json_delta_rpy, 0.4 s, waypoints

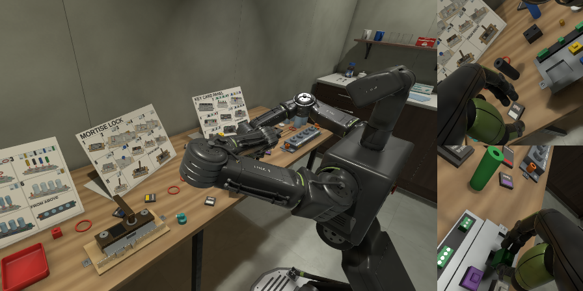R 475 -99 67, -1 0 -100, 0 -100 0, 21, tips 15 28 124, 23 64 125, 6 64 125, -10 43 56, -22 41 51. L 379 140 166, -1 -1 -100, -100 0 1, 28, tips 15 -25 124, 23 -68 125, 6 -68 126, -10 -41 66, -21 -39 59. Base. Camera -67 739 703, 59 -64 -50, -70 -71 7

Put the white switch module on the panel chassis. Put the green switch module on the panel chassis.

{"right": {"position": {"x": 4.2, "y": -4.2, "z": -10.0}, "rotation": {"roll": 0.3, "pitch": -0.1, "yaw": 0.3}, "grip": 0.06, "thumb": {"thumb_x": 2.4, "thumb_y": 21.0, "thumb_z": -7.0}, "index": {"index_x": -1.5, "index_y": -12.1, "index_z": -4.0}, "middle": {"middle_x": -0.3, "middle_y": -9.8, "middle_z": -3.9}, "ring": {"ring_x": -0.2, "ring_y": -0.2, "ring_z": -0.1}, "little": {"little_x": 0.5, "little_y": 0.1, "little_z": 0.3}}, "left": {"position": {"x": 0.8, "y": -0.9, "z": 1.0}, "rotation": {"roll": -0.3, "pitch": -0.3, "yaw": 0.5}, "grip": 0.29, "thumb": {"thumb_x": -0.7, "thumb_y": -0.5, "thumb_z": 0.0}, "middle": {"middle_x": 0.0, "middle_y": 0.1, "middle_z": 0.0}, "ring": {"ring_x": 0.0, "ring_y": 0.0, "ring_z": 0.1}, "little": {"little_x": 0.3, "little_y": -0.1, "little_z": 0.0}}, "base": {"forward": 0.3, "left": 0.1, "turn_left": 0.0}}
